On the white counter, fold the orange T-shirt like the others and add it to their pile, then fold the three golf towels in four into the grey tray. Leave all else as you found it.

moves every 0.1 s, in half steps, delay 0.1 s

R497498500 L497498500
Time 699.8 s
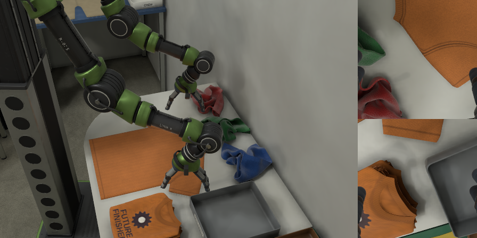C540 R501756463500600500600500499126t500425646i512574647m488574647e439670481 L502757568500600501400500501126t500575645i512426647m488426647e442670589

B499496504
B497487513
B494474525
B492462536
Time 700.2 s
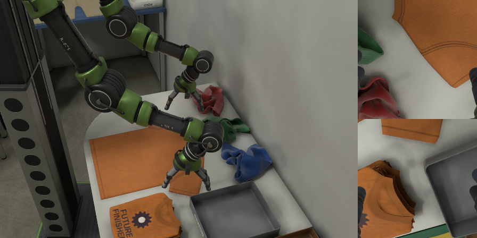C540 R502756463500600500600500501126t500425646i512574647m488574647e440670479 L501757569500600500400500499126t500575645i512426647m488426647e440670588

B490452544
B489446550
B489444553
B489446552
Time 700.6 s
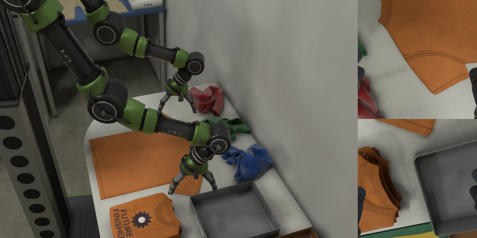C540 R507756459500600500599500513126t500425646i512574647m488574647e444670468 L493756563500600500401500487126t500575645i512426647m488426647e430670576

B490451547
B492458540
B494469530
L498500506 B496482518
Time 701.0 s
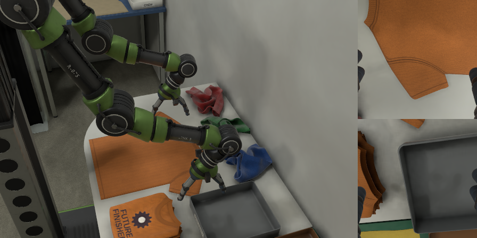C540 R515757455500600500596500528126t500425646i512574647m488574647e451670456 L485756556499600501404500472126t500575645i512426647m488426647e422669561

hold
R495496506
hold
hold
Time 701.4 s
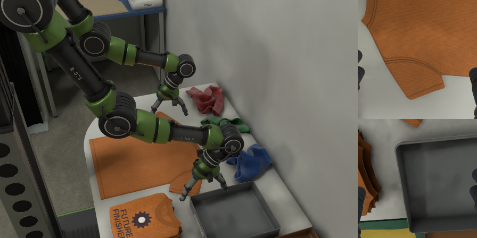C540 R516756456500600500595500530126t500425646i512574647m488574647e452670454 L484757556499600500405500470126t500575645i512426647m488426647e420669557

hold
hold
hold
hold
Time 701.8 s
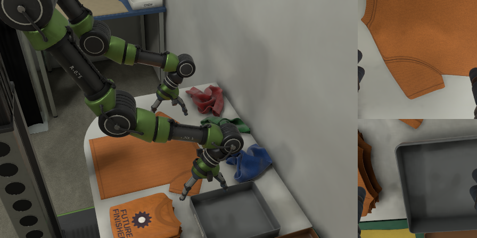C540 R516756456500600500595500530126t500425646i512574647m488574647e452670454 L484757556499600500405500470126t500575645i512426647m488426647e420669557

hold
hold
R496498505500502500500 L494498498500498500500t500499500i500501500m500501500
R496500505500506500500t500502500i500499500m500499500 L489498489500494500500t500498500
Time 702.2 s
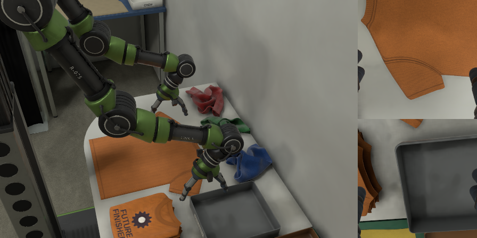C540 R516756456500600500595500530126t500425646i512574647m488574647e452670453 L484757556499600500405500470126t500575645i512426647m488426647e420669557

R494504508500514500500t500507503i500495502m500495502 L481496475500486500500t500493503i500505502m500505502
R493506512500520500500t500503500i500497500m500497500 L472494464500480500500t500497500i500503500m500503500
R491508518500528500500t500504501i500497501m500497501 L465492453500472500500t500494502i500505502m500505502
R492508524500534500500t500514503i500490503m500490503 L455492443498466499500t500485503i500511503m500511503
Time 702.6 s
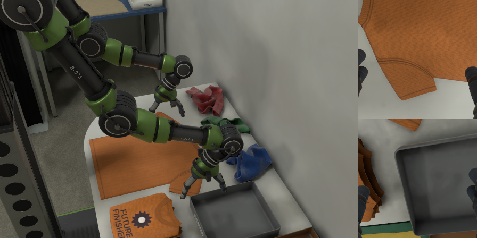C540 R515757457500600500597500522123t500430647i512570648m488570648e452670454 L481756552499600501407500462123t500570647i512430648m488430648e417671556

R489506527500538500500t500502499i500497499m500497499 L450492437498462499500t500498499i500503499m500503499
R491506528500542500500t500499498i500495498m500495498 L447492431498458499500i500504498m500504498
R488504529500542500500t500497497i500502498m500502498 L445492427500456500500t500504497i500498498m500498498
R488504529500544500500t500501499i500498499m500498499 L443490426500456500500t500499499i500501499m500501499
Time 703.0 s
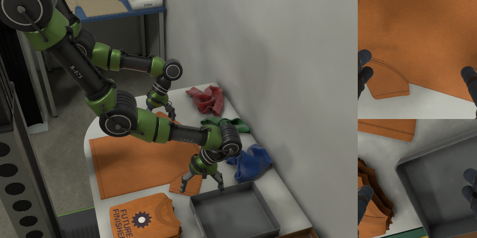C540 R514759461499600500600501504112t500435647i512564648m488564648e452670454 L474755543500600501416500446111t500565647i512436648m488436648e406675555

R488502529501544498500t500503499i500497499m500497499 L443490426497456500500t500497499i500503499m500503499
R491502528501544498500t500504500i500492500m500492500 L443490426497456500500t500493499i500507499m500507499
R489500527501544498500t500504500i500496500m500496500 L443492426497456500500t500494501i500504501m500504501
R489498527500544500500t500508500i500495500m500495500 L443492426498456499500t500483501i500512501m500512501
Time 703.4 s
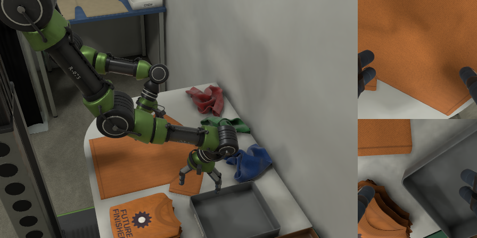C540 R513759466500600500598500479106t500437646i512560647m488560647e450671454 L465754531500600501433500426105t500562646i512440647m488440647e393678554

R488496529500544500500t500504500i500496500m500496500 L445492427498456499500t500495500i500505500m500505500
R488492529500544500500t500507500i500496500m500496500 L442490428498456499500t500498499i500506499m500506499
R489490527500544500500i500495500m500495500 L442490428499456502500t500499499i500503499m500503499
R486488527500544500500t500508500i500492500m500492500 L443490426497454500500t500497500i500504500m500504500
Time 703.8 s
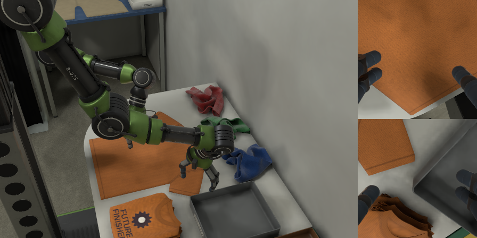C540 R511759471500600499588500452093t500444646i512555647m488555647e447672454 L455752517500600501456501410087t500553646i512449647m488449647e382679554

R489486527501544498500t500504500i500495500m500495500 L445492427497454500500t500496500i500505500m500505500
R489484527501544498500t500507500i500495500m500495500 L445492427498456499500t500495500i500505500m500505500
R489480527501544498500t500504500i500495500m500495500 L443492426498456499500i500505500m500505500
R489478527500544500500t500508500i500491500m500491500 L443490426498456499500t500496500i500505500m500505500
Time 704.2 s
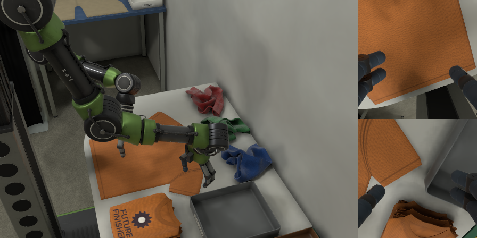C540 R510757475500600499573500431079t500452646i512548647m488548647e442674453 L446751505500600501481501402077t500548646i512454647m488454647e373679558

R489476527500544500500t500504500i500495500m500495500 L443490426497456500500t500495500i500505500m500505500
R489476527500544500500t500505500i500495500m500495500 L445490427497456500500t500495500i500505500m500505500
R490474525501542498500t500505500i500495500m500495500 L445492430497458500500t500495500i500505500m500505500
R490474523501540498500i500495500m500495500 L448492433498460499500t500495500i500505500m500505500
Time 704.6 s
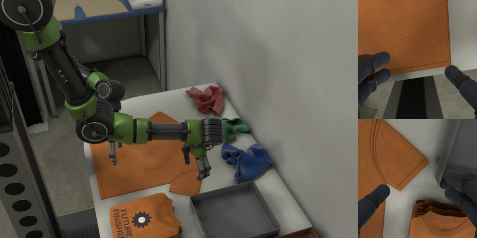C540 R509754479500600499556499417068t500457646i512542647m488542647e436676453 L438750495500600501503501400067t500543646i512459647m488459647e369678563

R491474521503536500500t500505500i500495500m500495500 L455492440498464499500t500495500i500505500m500505500
R492478517502530501500t500505500i500495500m500495500 L461494450499470502500t500495500i500505500m500505500
R493482512500522500500t500502500i500498500m500498500 L471496462499478502500t500498500i500501500m500501500
R494488508500514500500t500511498i500491499m500491499 L480496474499484502500t500490498i500508499m500508499
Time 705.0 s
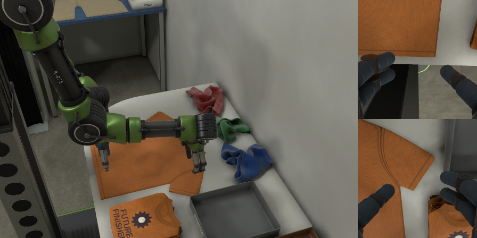C540 R508750483500600500537500407056t500463646i512536647m488536647e431677453 L430749485500600501524500403056t500537646i512465647m488465647e370678566

R496494505500508500500t500502500i500498500m500498500 L488498486t500497500i500502500m500502500
Rt500509498i500493499m500493499 Lt500491499i500507499m500507499
Rt500497500i500502500m500502500 Lt500502500i500498500m500498500
Lt500503500
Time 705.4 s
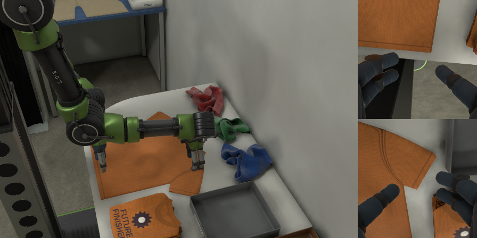C540 R507748484499600500531500405042t500470645i512530646m488530646e429677453 L428749481500600500530500405043t500530645i512470646m488470646e371678566

Rt500495501
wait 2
R497498500
R496496499 L496498499
hold
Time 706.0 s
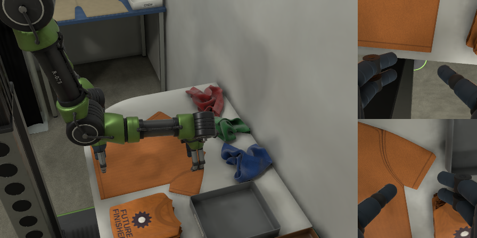C540 R507748484499600500531500405050t500466645i512533646m488533646e429677453 L428749481500600500530500405050t500534645i512467646m488467646e371678566

hold
L496500502
hold
hold
hold
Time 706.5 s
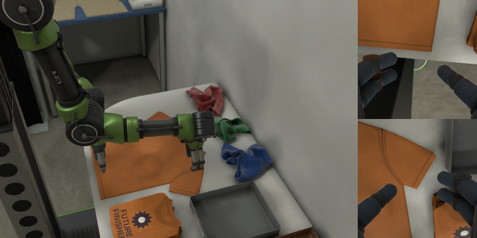C540 R507748484499600500531500405050t500466645i512533646m488533646e429677453 L428748481500600500530500405050t500534645i512467646m488467646e371678566

R497504500 L498504499
R497516500e500516500 L498516499e500516500
R499532502e500534500 L498532499e500534500
R500550500e500550500 L497550500e500550500
R500562500e502556501 L499564502e500556500
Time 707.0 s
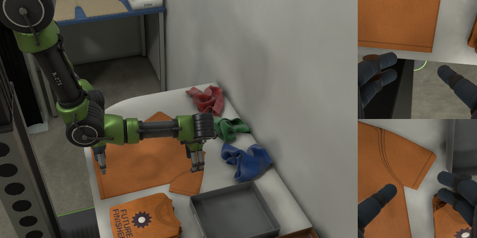C540 R507751484499600500531500405050t500466645i512533646m488533646e429679453 L428751481500600500530500405050t500534645i512467646m488467646e371680566

R498566499e500556500 L499566502e500556500
R497560500e500556500 L500560500e500556500
R497556500e500556500 L498556499e500556500
R497548500e498556499 L498550499e499556502
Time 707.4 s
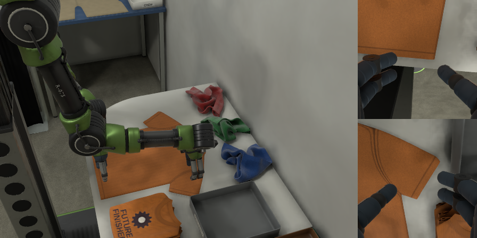C540 R507760484499600500531500405050t500466645i512533646m488533646e429689453 L428760481499600500530500405050t500534645i512467646m488467646e371689566

R497536500e497552500 L497536500e499550502
hold
hold
L497502500
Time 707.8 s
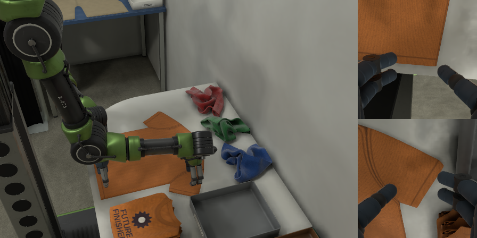C540 R507768484499600500531500405050t500466645i512533646m488533646e429697453 L428768481500600500530500405050t500534645i512467646m488467646e371698566

hold
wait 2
R500506500t500502500i500499500m500499500 L500508497t500499500i500501500m500501500
R501514498t500507499i500496500m500496500 L501514496t500494499i500505499m500505499
R503524500t500504500i500497500m500497500 L500524493t500496500i500503500m500503500
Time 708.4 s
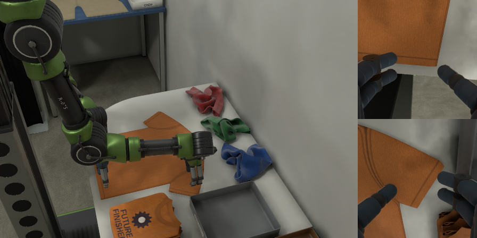C540 R507768484499600500531500405049t500466645i512532646m488532646e429697453 L428769481500600500530500405050t500534645i512467646m488467646e371698566

R504530498t500512497i500490498m500490498 L500528490t500487497i500510498m500510498
R504534498t500503500i500498500m500498500 L501532488t500498500i500501500m500501500
R502534497t500509498i500493499m500493499 L501534488t500491498i500507499m500507499
R504534498500500497500t500497502i500501501m500501501 L501536488t500503502i500499501m500499501
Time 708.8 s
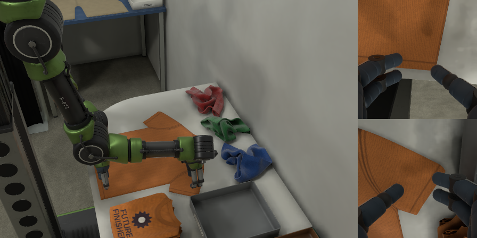C540 R508772484499600500531500405035t500475644i512526645m488526645e431697453 L428772480500600500530500405034t500525644i512474645m488474645e373698564

R504534498t500497501i500502501m500502501 L500536490500500497500t500497500i500503500m500503500
R503530500i500501501m500501501 L502530491t500504502i500499501m500499501
R501524498 L500524493
R500516500 L499516494i500499501m500499501
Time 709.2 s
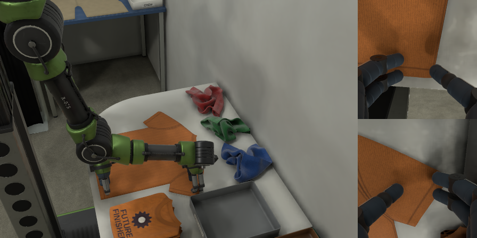C540 R509779483500600500531500405036t500474645i512526646m488526646e433696453 L429779478500600500530500405031t500524644i512476646m488476646e374698562

hold
L498502499
hold
hold
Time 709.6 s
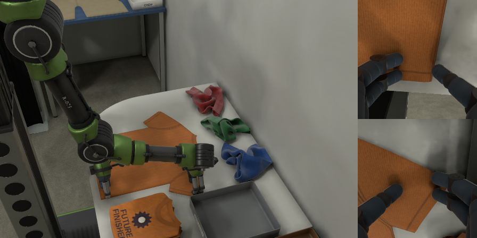C540 R509781483500600500531500405035t500473645i512525647m488525647e434696453 L429781477501600500530500405035t500527646i512474647m488474647e375699561

R498500499 L499502502
R498504499 L499504502
R498506499 L497506500
R499506502 L498506499
hold
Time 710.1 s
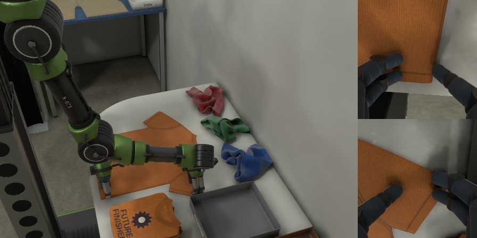C540 R509782483500600500531500405035t500473645i512525647m488525647e434696453 L429782477501600500530500405035t500527646i512474647m488474647e375699561

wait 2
Rt500500501
L499500502
hold
R498502499 L497502500
R498504499 L497504500
R498506499 L497506500
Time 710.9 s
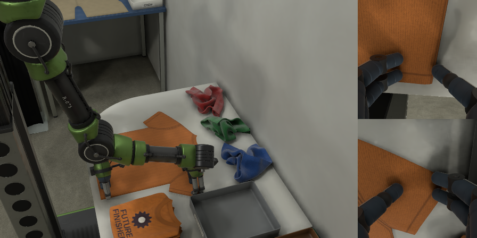C540 R509782483500600500531500405035t500474646i512525647m488525647e434696454 L429782477501600500530500405035t500527646i512474647m488474647e375699561

hold
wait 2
R497506500t500503500i500498500m500498500 L499504502t500497499i500501500m500501500
R498506503t500509498i500494499m500494499 Lt500492498i500505499m500505499
Rt500517495i500488497m500488497 L498504503t500496499i500502500m500502500
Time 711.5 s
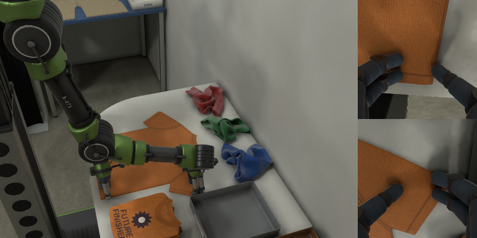C540 R509782483500600500531500405033t500475646i512525647m488525646e435696454 L429782477501600500530500405033t500525645i512475646m488475646e375699560

R496504502t500524490i500482494m500482494 L496502505t500489497i500509498m500508498
R496502502t500519492i500484495m500484495 L496502505t500499500i500501500m500501500
R496500505t500508497i500491498m500491498 L496502505t500488496i500510498m500510498
R496498505t500498503i500499501m500499501 Lt500480491i500517495m500517495
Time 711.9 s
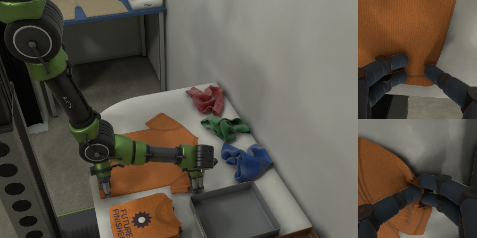C540 R509783484500600500531500405000t500496638i512509642m488509642e434696454 L429783478500600500530500405020t500517643i512481645m488480645e375699561

R496498505t500497503i500500501m500500501 L496500505t500476488i500520493m500520493
R496498505t500495504i500503502m500502502 L496500505t500484493m500514495
R496498505t500492504i500505503m500505503 Lt500494499i500507498m500507498
R496498505t500490504i500507503m500507503 L496500505t500500502i500502500m500502500
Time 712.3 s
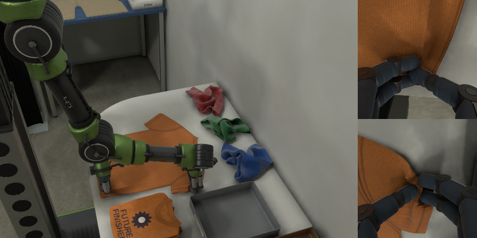C540 R509783484500600500531499405002t500492642i512510644m488510644e434696454 L428783479501600500530500405000t500500636i512494641m488494641e375699561

R496500505i500504502m500505502 Lt500509506i500496503m500496503
R495502504t500494502i500503501m500504502 L496500505t500515507i500491504m500491504
R495502504 Lt500514507i500493504m500493504
R495502504t500505498i500495498m500496499 L496500505
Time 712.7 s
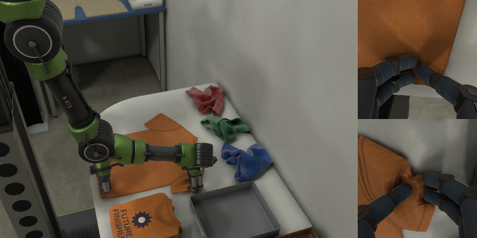C540 R508782485501600500531500405013t500485645i512515646m488514646e434696454 L428783479501600500530500405003t500510643i512490645m488490645e374698562

Rt500514494i500488496m500490496 Lm500496502
R495502504t500523488i500481492m500482492 L495502506t500495498i500503499m500503499
R496500505t500524486i500480490m500480490 Lt500487495i500509497m500509497
Rt500519489m500483492 L495502506t500480490i500514494m500514494
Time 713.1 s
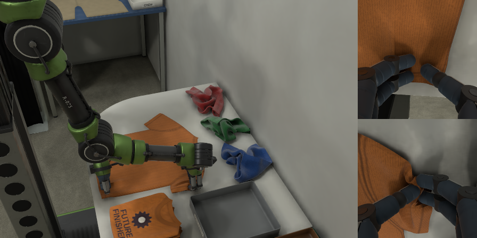C540 R508783486500600500531499405000t500495640i512507644m488507643e434696454 L428783480501600500530500405004t500511644i512490645m488490645e374698562

R496498505i500483492 Lt500480489i500516493m500516493
Rt500519489 L498500503i500513494
R496498505m500483492 L498500503t500485491i500514493m500514493
Ri500483491 L498500503t500483489i500516492m500515492
